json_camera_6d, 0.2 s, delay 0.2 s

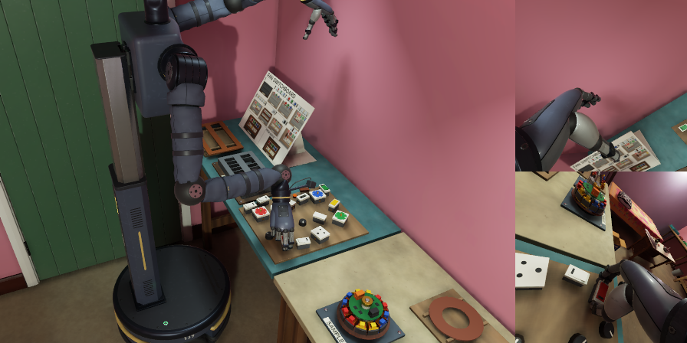R 92 231 1458, -3 82 57, 9 57 -81, 36, tips 15 22 124, 24 73 125, 6 73 125, -10 40 64, -21 39 57. L 222 -484 1552, -3 82 57, -91 21 -35, 96, tips 15 12 123, 21 -106 124, 4 -106 125, -13 -107 122, -28 -104 102. Base. Camera 1853, 3 -82 -57
{"right": {"position": [0.092, 0.231, 1.458], "rotation": [0.996, -0.025, 0.088, 0.086, 0.573, -0.815], "gripper": 0.036, "thumb": [0.015, 0.022, 0.124], "index": [0.024, 0.073, 0.125], "middle": [0.006, 0.073, 0.125], "ring": [-0.010, 0.040, 0.064], "little": [-0.021, 0.039, 0.057]}, "left": {"position": [0.222, -0.484, 1.552], "rotation": [0.408, 0.532, -0.742, -0.912, 0.210, -0.351], "gripper": 0.096, "thumb": [0.015, 0.012, 0.123], "index": [0.021, -0.106, 0.124], "middle": [0.004, -0.106, 0.125], "ring": [-0.013, -0.107, 0.122], "little": [-0.028, -0.104, 0.102]}, "base": [0.000, 0.000, 0.000]}

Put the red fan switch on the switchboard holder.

{"right": {"position": [0.093, 0.207, 1.440], "rotation": [0.996, -0.025, 0.088, 0.086, 0.573, -0.815], "gripper": 0.021, "thumb": [0.017, 0.052, 0.114], "index": [0.022, 0.054, 0.120], "middle": [0.005, 0.055, 0.119], "ring": [-0.010, 0.040, 0.059], "little": [-0.021, 0.040, 0.053]}, "left": {"position": [0.222, -0.484, 1.552], "rotation": [0.408, 0.532, -0.742, -0.912, 0.210, -0.351], "gripper": 0.096, "thumb": [0.015, 0.012, 0.123], "index": [0.021, -0.106, 0.124], "middle": [0.004, -0.106, 0.125], "ring": [-0.013, -0.107, 0.122], "little": [-0.028, -0.104, 0.102]}, "base": [0.000, 0.000, 0.000]}
